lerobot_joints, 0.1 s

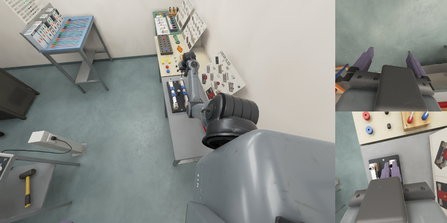R joints 8 26 76 82 -17 -82 9, 220 -848 1023, 16 -43 -89, -94 -35 0, 9. L joints 29 -2 14 75 -32 -106 20, 579 275 968, 0 0 -100, 0 -100 0, 94. Torso joints 557. Base. Head -77 60. Camera 175 -65 1673, 11 -49 -87, -98 -22 0
{"right_j1.pos": 8.2, "right_j2.pos": 26.5, "right_j3.pos": 75.7, "right_j4.pos": 82.4, "right_j5.pos": -16.9, "right_j6.pos": -82.4, "right_j7.pos": 8.9, "right_grip.pos": 9, "left_j1.pos": 29.3, "left_j2.pos": -2.0, "left_j3.pos": 13.5, "left_j4.pos": 75.5, "left_j5.pos": -31.6, "left_j6.pos": -106.0, "left_j7.pos": 19.7, "left_grip.pos": 100, "t1.pos": 557.1, "forward.pos": 0.0, "left.pos": 0.0, "turn_left.pos": 0.0, "pan.pos": -77.4, "tilt.pos": 60.2}

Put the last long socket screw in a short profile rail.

{"right_j1.pos": 7.9, "right_j2.pos": 25.8, "right_j3.pos": 75.7, "right_j4.pos": 82.7, "right_j5.pos": -16.8, "right_j6.pos": -81.9, "right_j7.pos": 9.0, "right_grip.pos": 0, "left_j1.pos": 29.3, "left_j2.pos": -2.0, "left_j3.pos": 13.5, "left_j4.pos": 75.5, "left_j5.pos": -31.6, "left_j6.pos": -106.0, "left_j7.pos": 19.7, "left_grip.pos": 100, "t1.pos": 557.1, "forward.pos": 0.0, "left.pos": 0.0, "turn_left.pos": 0.0, "pan.pos": -77.3, "tilt.pos": 60.2}
